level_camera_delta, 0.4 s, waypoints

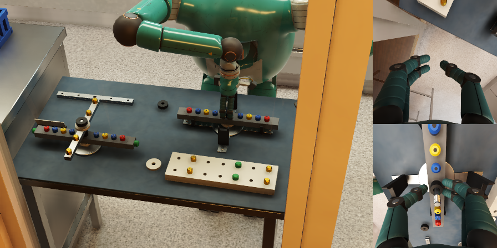R 87 1238 1452, -1 100 1, -21 1 -98, 28, tips 0 -23 146, 12 23 146, -12 22 147. L 328 1152 1235, -1 100 -3, -16 3 99, 19, tips 0 19 145, 12 -17 147, -12 -17 146. Base. Camera 1303, -2 66 75, 100 4 0

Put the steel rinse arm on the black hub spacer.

R500487499500500500502t500499500i500500500m500500500 L500500500500500500501t500500500i500500500m500500500 B500500500
